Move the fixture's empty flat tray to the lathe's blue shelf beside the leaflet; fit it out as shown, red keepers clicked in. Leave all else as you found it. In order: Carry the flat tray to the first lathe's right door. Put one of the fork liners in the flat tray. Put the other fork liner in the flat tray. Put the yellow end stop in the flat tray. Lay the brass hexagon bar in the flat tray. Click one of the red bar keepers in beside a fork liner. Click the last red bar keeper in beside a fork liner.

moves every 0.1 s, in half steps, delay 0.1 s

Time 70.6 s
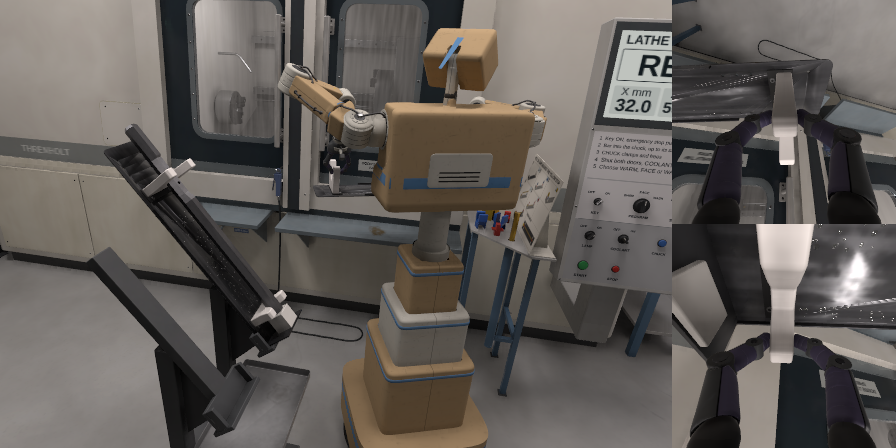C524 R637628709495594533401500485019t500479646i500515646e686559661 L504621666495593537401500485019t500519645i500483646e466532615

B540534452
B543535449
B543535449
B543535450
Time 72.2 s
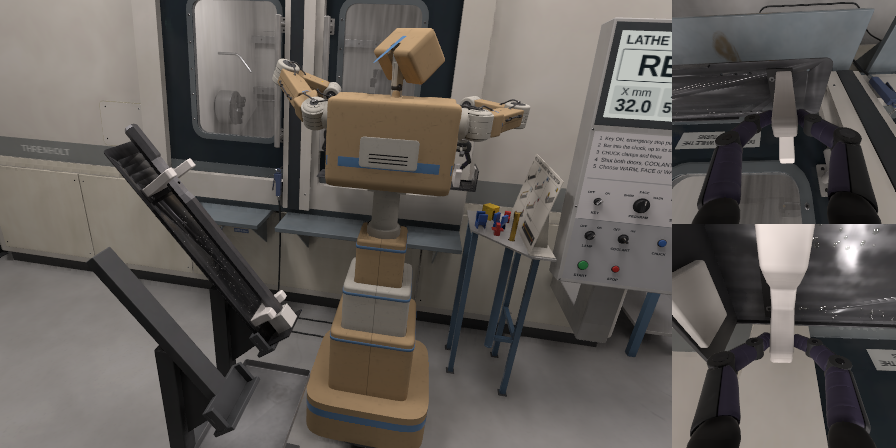C524 R642630724506594533402500519019t500479646i500515646e672559663 L502623727507593536402500519019t500519645i500483646e450533696

R468574501e474508525 L468578504500500500500e489530508
R463592500500500500500e466532528 L461594502499502498500e470586507
R459600498e463560528 L460600503e458612504
R456606498498500501500e458576524 L454610502e459608496
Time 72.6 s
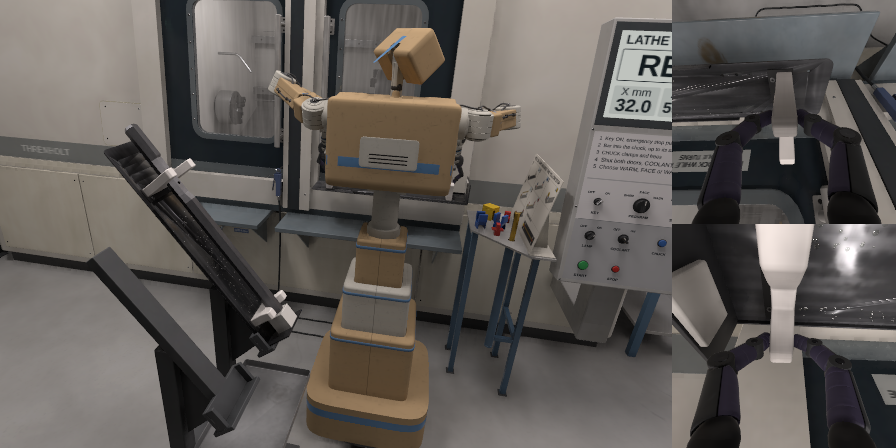C524 R635649725507594532402500519019t500479646i500515646e668562667 L496641729508593535402501520019t500519645i500483646e446544697

R457606499e453574520 L458606504500500500500e470592487
R460604500e449568518 L460602503e481580484
R462602499e445568513 L461602502e486574485
R472588499503502500500e449562508 L468590501e495568486
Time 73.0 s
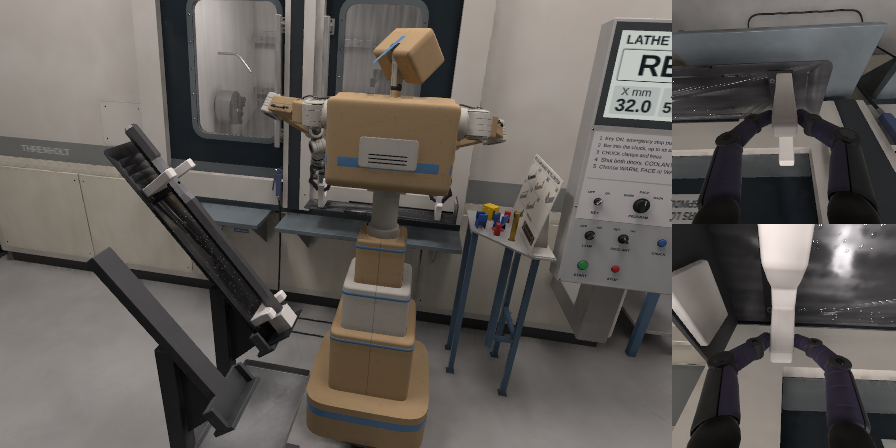C524 R626673726507595531402501519019t500480646i500515646e658578671 L487666731508594534402501520019t500519645i500483646e439564695

R478580497500502500500e451556504 L477580500e504558492
R490560497e461542502 L489560498e513542500
R499548496e472532499 L498546497
R502532496e479522498 L502532496
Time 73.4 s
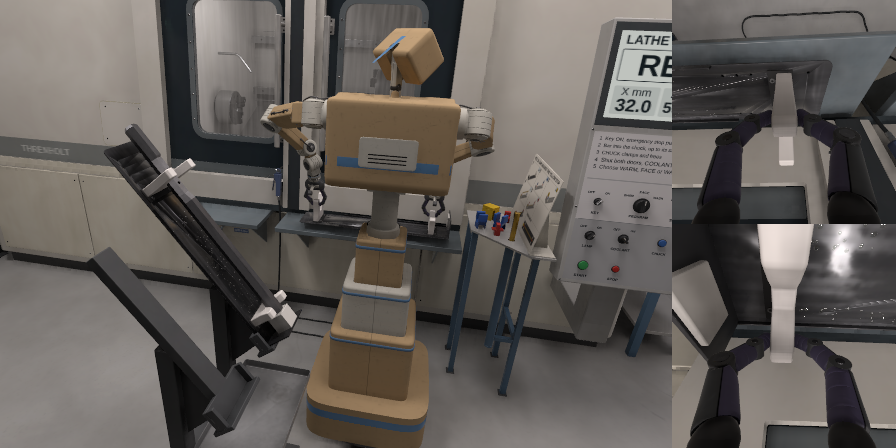C524 R622690727507595531402501520019t500480646i500516646e648590672 L482683731508594534402501520019t500519645i500483646e438577693

R504524495e482520499 L502522496
R502514496e486516498 L500514497
R502510496e487512500 L502508499
R502504496e490508500 L502502499
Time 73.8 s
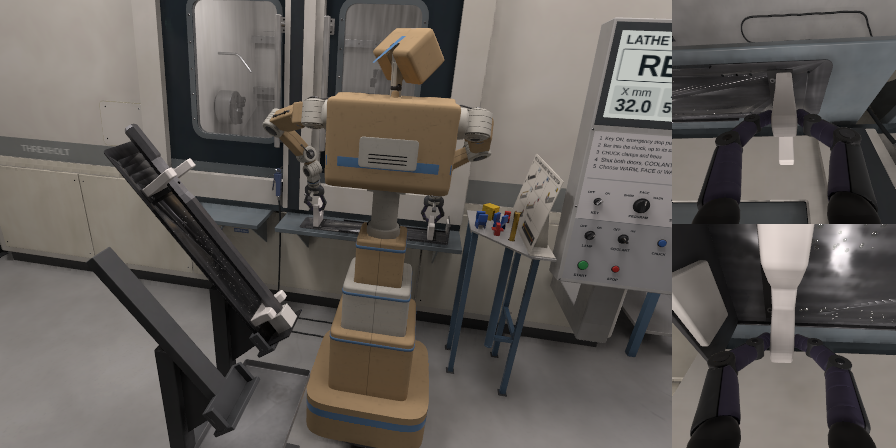C524 R622696727507595531402501520019t500480646i500516646e645594671 L482689731508593535402501520019t500519645i500483646e441581693

Re491504502 L502498496
R502496496 L502496496
hold
hold
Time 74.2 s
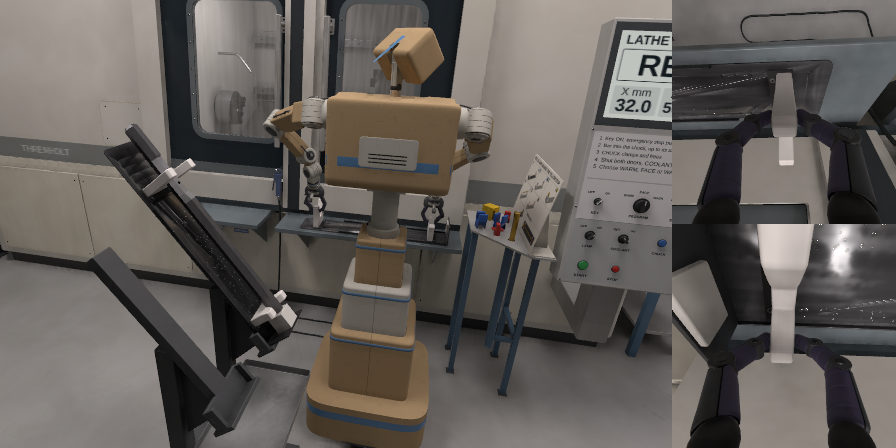C524 R622697727507595531402501520019t500480646i500516646e644595671 L482690731508593535402501520019t500519645i500483646e441582693

R503500498t500519492i500473486 L502500499t500481492i500527487
R503498498t500507498i500490497 L502498499t500493498i500510497
Rt500499500i500501500 L500496497t500501500i500499500
R502496499t500497500i500502500 L500494497t500503500i500497500
R502490496t500495500i500504500 L502490496t500505500i500496500
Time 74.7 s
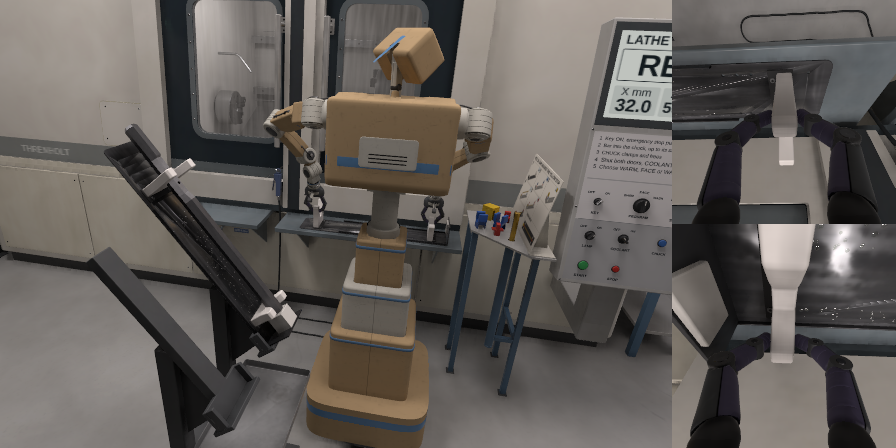C524 R622697727507595531402501520022t500479646i500517646e644595671 L482690731508593535402501520022t500520646i500482647e441582693

R500482493t500492500i500509500 L502482493t500508500i500492500
R498468487t500496500i500510500 L499468488t500505500
R500454483i500506500 L497454482t500501500i500496500
R503438478500502500500i500501500 L502442479
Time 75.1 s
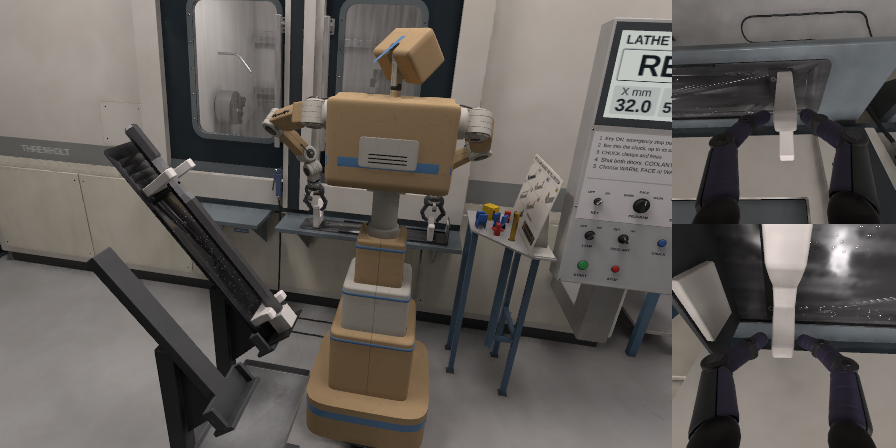C524 R622694726507595531402501520037t500472646i500525647e647593671 L482687730508593535402501520036t500528646i500475647e440580693

R510426473500504500500e540456500 L505436476
R522416466500508500500t500501500e549448496 L512436473499500498500
R536414458499514498500 L520438473499500496500t500501501
R549410451497520500500 L527440472499498496500
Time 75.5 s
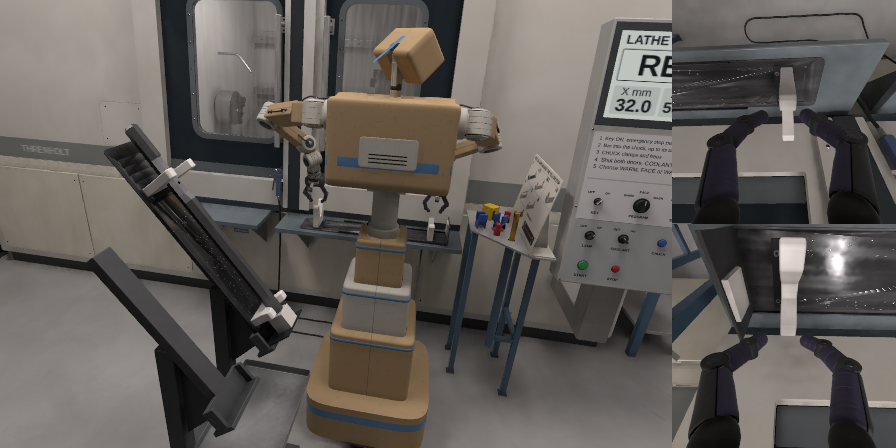C524 R624679720508594532403501523038t500472646i500527647e656584670 L483675726509593535402502520036t500526646i500474647e434573690

R558408447497522500500 L531444472499498496500
R564410442498526501500e554432475 L534448472499498496500e510474513
R569416439498528501500e548410474 L530454473499498496500e511474514
R575420434498530501500e548402464 L523460478499500496500
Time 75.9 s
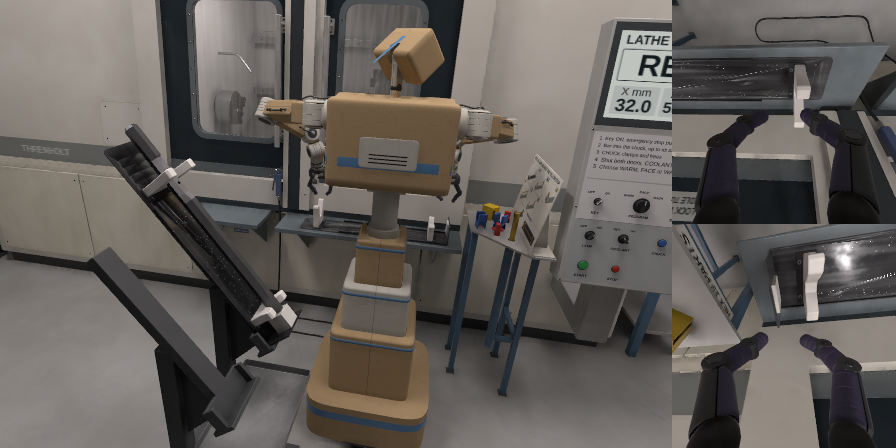C524 R635661710513594530407500538037t500473646i500526647e669573665 L489663720512593535402505519037t500528646i500474647e434568690

R576430431498532501500e547414450 L516472485500500497500e505492506
R579440429498534504500e553440431 L510482490e506492508
R585448424499536508500e559464409 L506490495
R587464423500536510500
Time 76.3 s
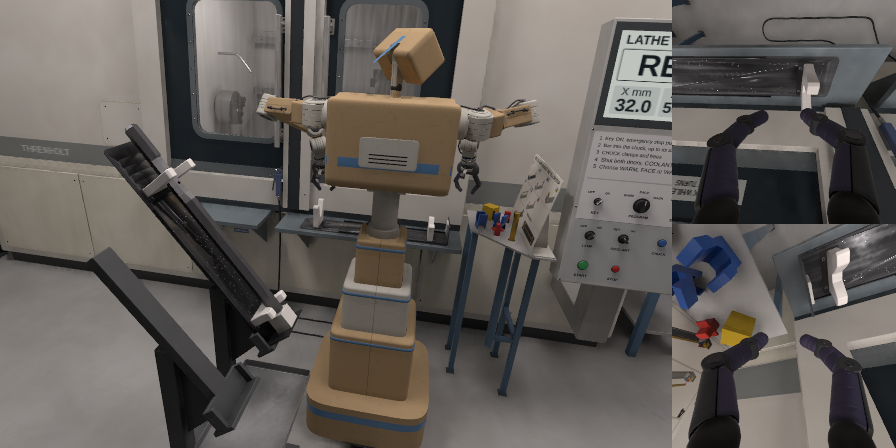C524 R651645695517595528418498558037t500473646i500526647e680555653 L493657717514593535402508518037t500528646i500474647e435565692

R589474421503538510500
R579488426503534510500
R565496439502526509500
R544500459502518506500
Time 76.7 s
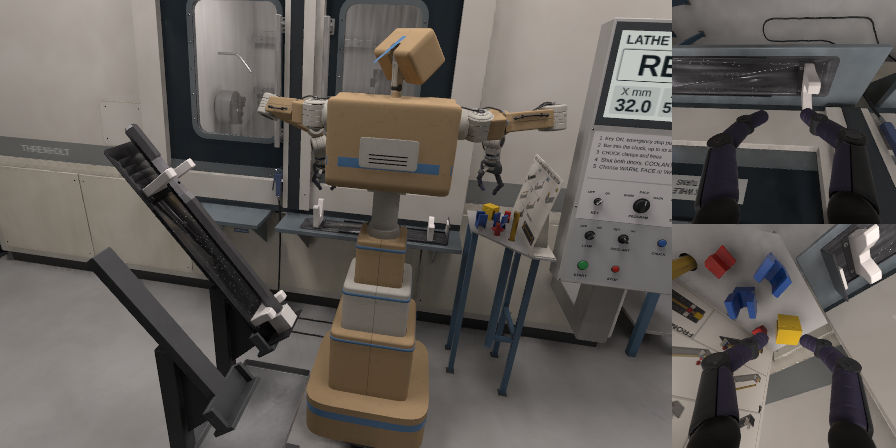C524 R669640679516595525436490577037t500473646i500526647e692556626 L493657717514593535402508518037t500528646i500474647e435565692

R528500474501512502500
R513500488500508500500
R504498495
hold
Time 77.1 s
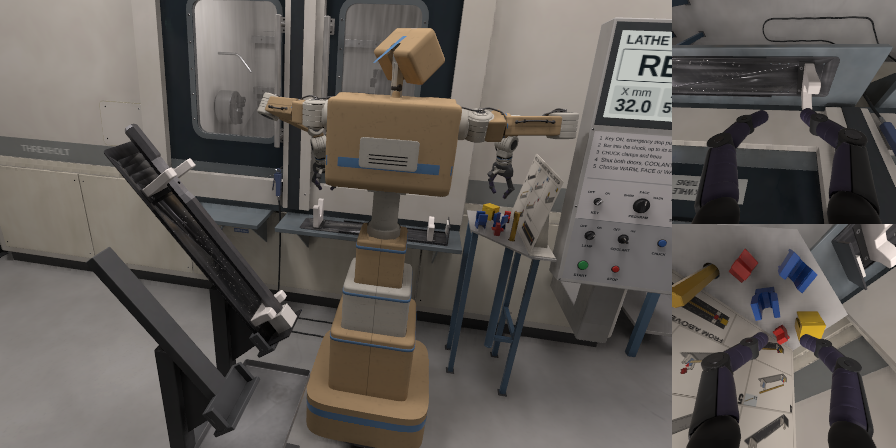C524 R676641673516596525445488582037t500473646i500526647e694559614 L493657717514593535402507518037t500528646i500474647e435565692

hold
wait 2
R497496500 L497498500
hold
L497498500
